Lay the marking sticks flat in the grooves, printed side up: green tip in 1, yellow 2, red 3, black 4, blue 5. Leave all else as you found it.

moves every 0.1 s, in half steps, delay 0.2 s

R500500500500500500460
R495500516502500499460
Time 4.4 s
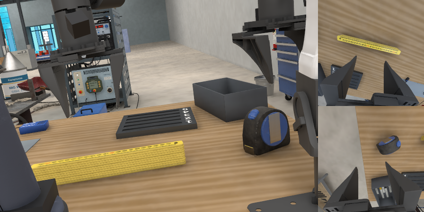C513 R552527384498600500401498489075 L469526372502600499401502489075

R488502542504502499460
R479504572503502497481
R468506603499500496500
R459508629496498495500
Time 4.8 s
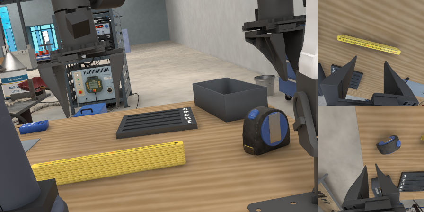C513 R551527385498600500401498489020 L469526372502600499401502490075

R455512642496498495500
R455512642494498496500
R458512631494498494500
R463510613492498494500
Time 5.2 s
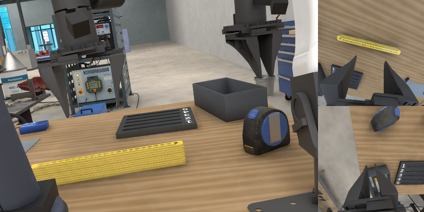C513 R544528408498600502401498485020 L469526372502600499401502490075

R466510591492498494500
R475510565
R482512542490500495500
R490510520
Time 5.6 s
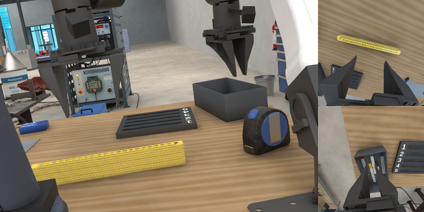C513 R538529425498600504402499483020 L469526372502600499401502490075

R496508506490502495500
R499508496492502494500
hold
R500508494
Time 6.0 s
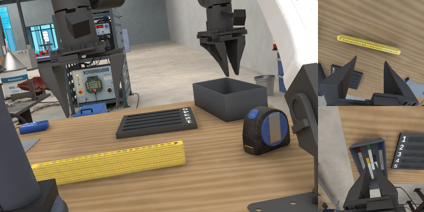C513 R536530431498600504402499482020 L469526372502600499401502490075

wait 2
R501518502501498508500
R500536506507498521500
R503588503502498527500
R504628499496498527500
R506612504500498519500
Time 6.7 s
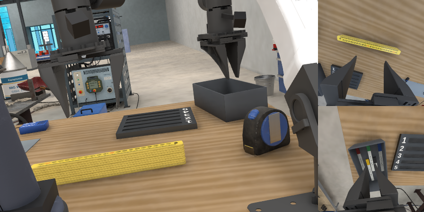C513 R537533430496600501402496483020 L469526372502600499401502490075

R504582511
R498556513504496507500
R496540508502496506500
hold
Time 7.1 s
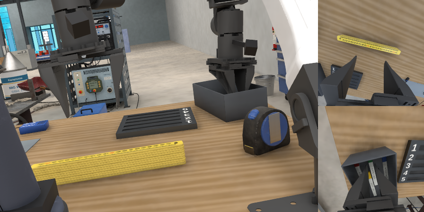C513 R538546427489599498402489484020 L469526372502600499401502490075

hold
R497524499497498505500
hold
hold
R495534497496502506500
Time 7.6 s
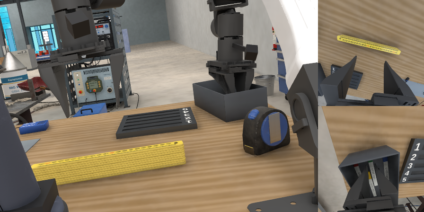C513 R538548428489599499402489483020 L469526372502600499401502490075

R494544496493504504500
R494550496
R494552496
R494546496493504504500
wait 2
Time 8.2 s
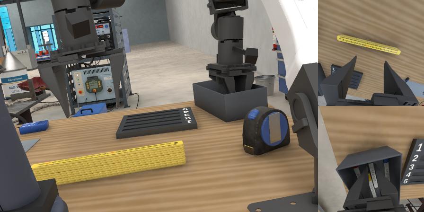C513 R538550428489599498402489484020 L469526372502600499401502490075

R494532496495504504480
R496530495
hold
hold
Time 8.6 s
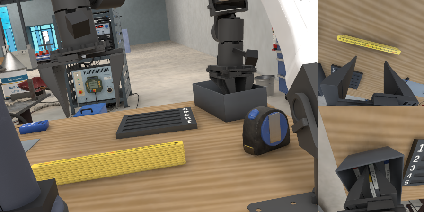C513 R538550428489599498402489484011 L469526372502600499401502490075

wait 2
R488508495490502503500 L489500497
R482484495487500504500 L473500496
R477442499484494503500 L449500493
R473398502488486502500 L426494492
R455358504508458498500 L413482496
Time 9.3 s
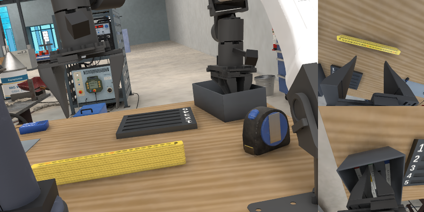C513 R538550428489599497402488483011 L469527372501600498401501489075

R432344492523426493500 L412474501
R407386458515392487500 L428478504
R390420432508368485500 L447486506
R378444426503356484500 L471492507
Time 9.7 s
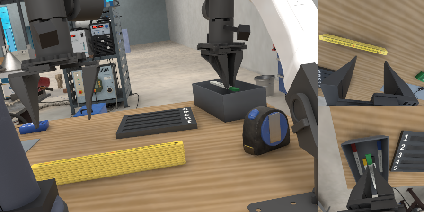C513 R531534433489599502406490467011 L455527369499600495401498487075

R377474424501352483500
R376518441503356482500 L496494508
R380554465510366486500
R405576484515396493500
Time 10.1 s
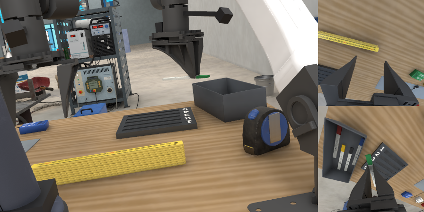C513 R510527423493600499444496417010 L449527369499600496401499488075

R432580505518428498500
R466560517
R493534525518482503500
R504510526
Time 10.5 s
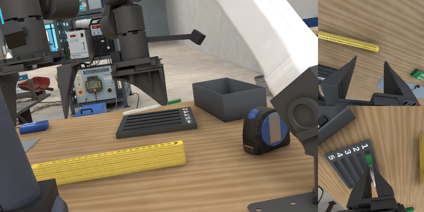C513 R496541414500600493490493401010 L449527369499600496401499489075

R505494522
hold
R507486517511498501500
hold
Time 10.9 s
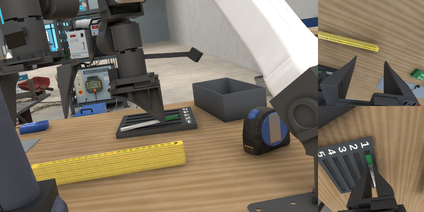C513 R495545415500600495494495400010 L449527369500600496401499489075

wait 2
R501484516511498513500
R497484518512500525500
R497486518512500530500
R497486516512500530500
R493482517
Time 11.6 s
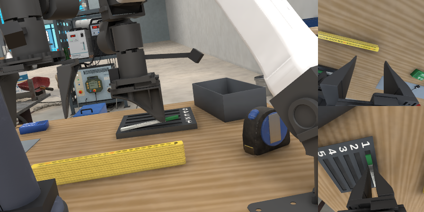C513 R495546415498600496495496400010 L449527369500600496401499489075

R491482511510498518500
hold
R492482509507498510500
hold
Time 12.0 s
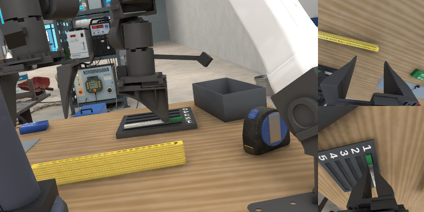C513 R497546416490599498493497400010 L449527369500600496401499489075

hold
R496482506
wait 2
R494502500498496507500
R492520496491496505500
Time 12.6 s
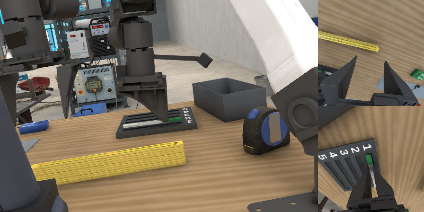C513 R496546416489599498493498400010 L449527369500600496401499489075

R494526496490496503500
R498528494
R499528496490498501500
R499524498492498501510
R499520498492498502509
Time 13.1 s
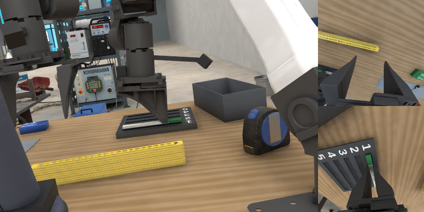C513 R496548415489599497494496400010 L449527369500600496401499489075

hold
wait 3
R518446498497512497500
R542384499499528492500
R572360521500564487500
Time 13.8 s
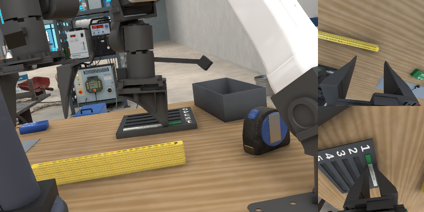C513 R496548415489599495494495400020 L449527369500600496401499489075

R602366551505600484500
R630408584512628486500
R649460606517646488500
R653506611520652491500
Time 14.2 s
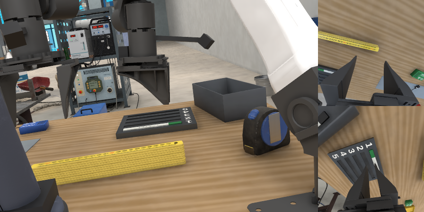C513 R500534420489599500477497403019 L449527369500600496401499489075

R646528609522650495500
R628530604527636500500
R608528602534618502500
R581552581523584501500
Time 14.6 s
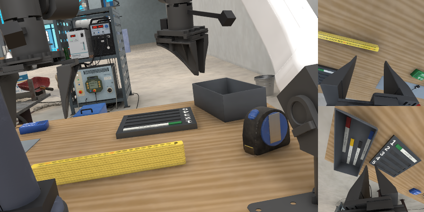C513 R522528435496599515422507438019 L449527369500600496401499489075

R553588554506550498500
R528624529490522501500
R513644508480506502500
R507620502482500504500
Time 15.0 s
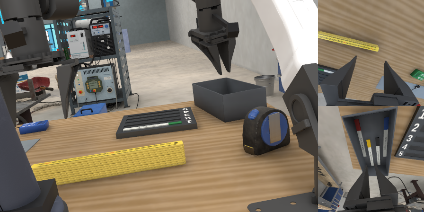C513 R536533446505597525402510481019 L449527369500600496401499489075

R504584499
R505552503
R505530503
hold
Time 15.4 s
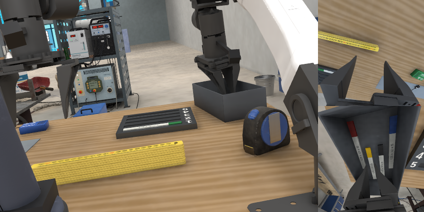C513 R537547446505598517402509481019 L449527369500600496401499489075

hold
hold
hold
hold
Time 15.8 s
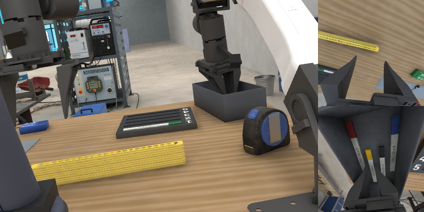C513 R538548446505599516402509481019 L449527369500600496401499489075

hold
R498534501497504505500
R496550501496510506500
R496552501
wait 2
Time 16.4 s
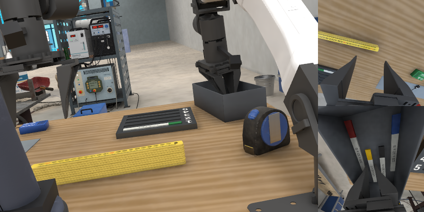C513 R537549447505598517402508482019 L449527369500600496401499489075

hold
R499536498495504504480
R499534498
hold
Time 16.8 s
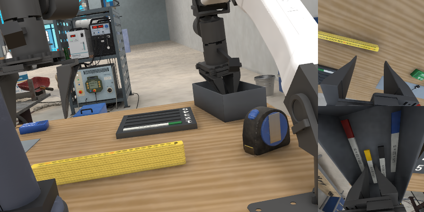C513 R537550447505598517402508483017 L449527369500600496401499489075

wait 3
R490494482495502504500
R481454468497498503500
R477402455497494503500
R475356441497484503500
R450336428497458505500
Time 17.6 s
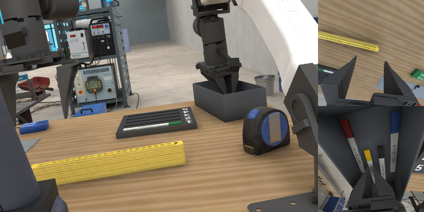C513 R537550446505598517402508483011 L449527369500600496401499489075

R417338426501424508500
R379374438507390510500
R348420450512364513500
R336464446508352512500
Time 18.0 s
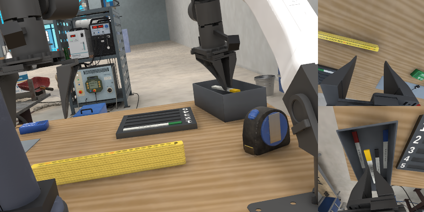C513 R531533438503599516406508467011 L449527369500600496401499489075

R335500444505348509500
R339528457509352510500
R349552468512364511500
R380588480509392510500
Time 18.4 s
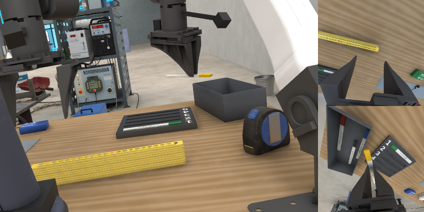C513 R511527430491599514437505422011 L449527369500600496401499489075

R417614491504424507500
R457602503501456504500
R485580511501480502500
R495558512
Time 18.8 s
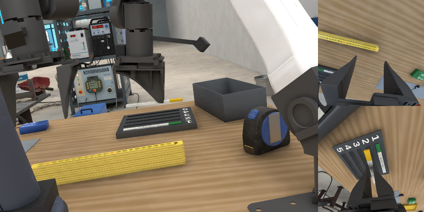C513 R494539422484599505487503401011 L449527369500600496401499489075

R499540504
hold
hold
R499518503
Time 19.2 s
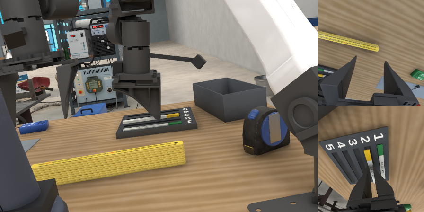C513 R492546422484599504495503400011 L449527369500600496401499489075

hold
R501518502496498501500
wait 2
R511520494494502494500
R520524489492506488500
R521524487
R521526487490506488500
R519526488
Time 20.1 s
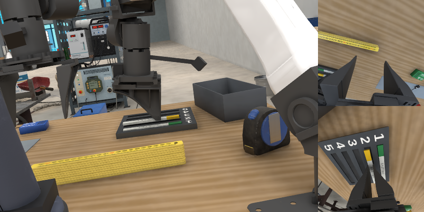C513 R493547422484599504494503400011 L449527369500600496401499489075

R519526486
hold
R517524488491504490510
R517522488491504490509
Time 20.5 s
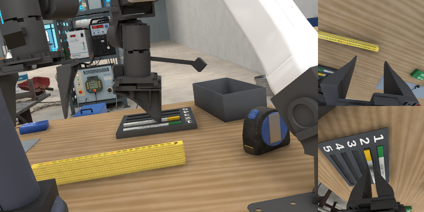C513 R493548422485599504494503400011 L449527369500600496401499489075

hold
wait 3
R517452486496504493500
R520388485498508494500
R536346501506524494500
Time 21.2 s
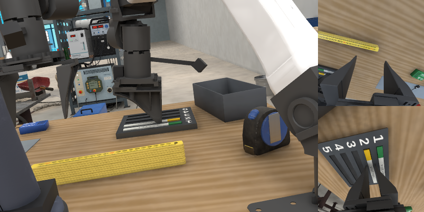C513 R493548422485599503494502400019 L449527369500600496401499489075

R554334531517548495480
R590382570529584493500
R627444602535618491500
R657492618536640488500
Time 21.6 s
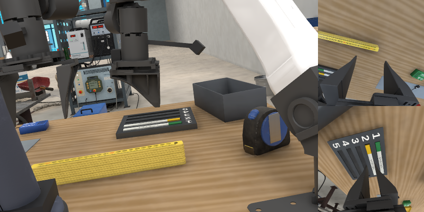C513 R494533425486599507486505401000 L449527369500600496401499489075

R669518629541650489500
R670550645547650489500
R670582649548646491500
R655604631540626494500
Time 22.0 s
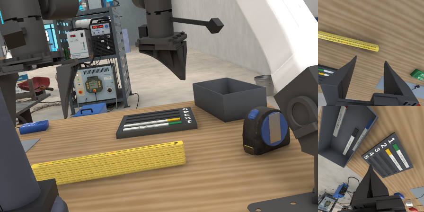C513 R515529439499597525435519427000 L449527369500600496401499489075

R634608604530600495500
R586590565520564498500
R540564533510534499500
R509538516506514500500
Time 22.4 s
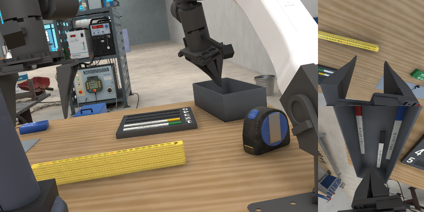C513 R536541453518593533408528471000 L449527369500600496401499489075

R496526508
R494526502
hold
hold
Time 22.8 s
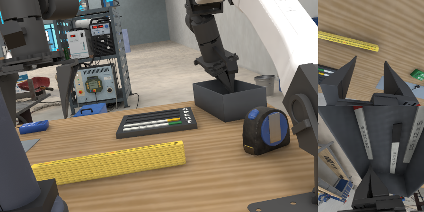C513 R541547457522592534405529484000 L449527369500600496401499489075

hold
R496518499
hold
R496518499
hold
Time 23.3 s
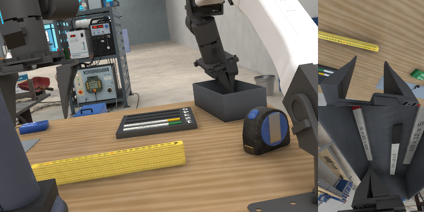C513 R541548456522592533405528484000 L449527369500600496401499489075

R496518501499502498500
R504532499497504497500
R511546496495506497500
R513548496
hold
R509546495
R507542496495504497500
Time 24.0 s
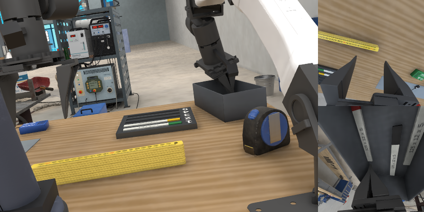C513 R541549456522592533405529485000 L449527369500600496401499489075

R505538496493504498500
R499540484489502504500
R493542471483502507500
R492542469482500508500
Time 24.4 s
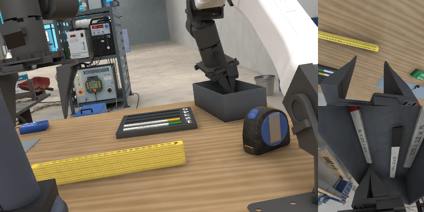C513 R542550456523592532405528485000 L449527369500600496401499489075

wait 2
R497526459480500496500
R501512449477500486500
R498510448
R496510447
R485512452480502490500
R475512460
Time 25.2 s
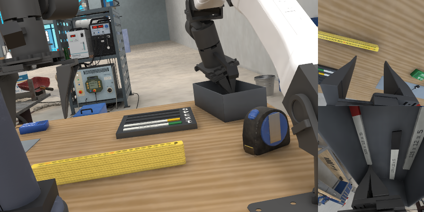C513 R541550453524593528406530482000 L449527369500600496401499489075

R466510460487504492500
R463510457487504492500
R464510455485504492500
R470506459487504492500
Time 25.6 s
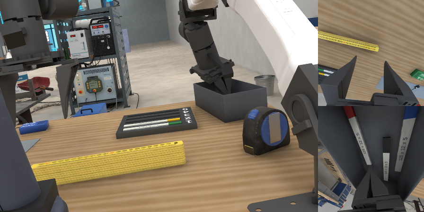C513 R537550451525593526407531481000 L449527369500600496401499489075

R477480482501504496500
R487454500509500503500
R509454474489484518500
R526460437466468532520
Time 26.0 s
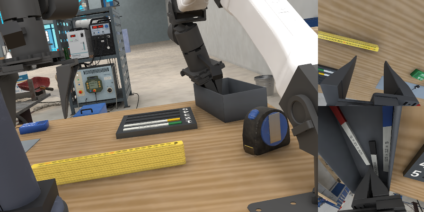C513 R531550449525593525407531480000 L449527369500600496401499489075

R535464418453458538500
R543472411453460536500
R532480429464468526500
R512482452478476517500
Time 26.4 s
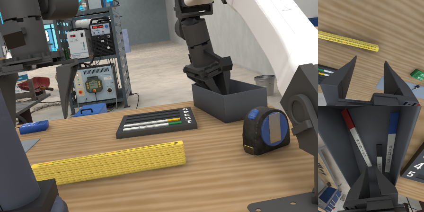C513 R537548443513598514407517467020 L449527369500600496401499489075

R497480470490484509500
hold
hold
R494476489
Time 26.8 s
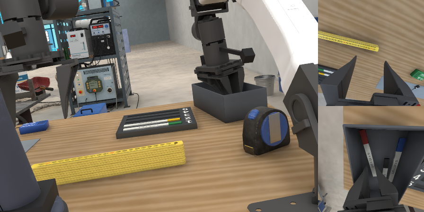C513 R539549439508600506409509459020 L449527369500600496401499489075

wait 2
R492508496498492507500
R489538499494488508500
R489544499492488509500
hold
